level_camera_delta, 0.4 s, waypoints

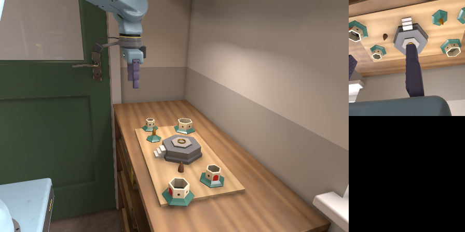R -122 171 697, 0 100 0, -34 0 94, 72. Camera 464, 2 39 92, 100 -6 0

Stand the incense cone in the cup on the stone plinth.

R504508496500500500463
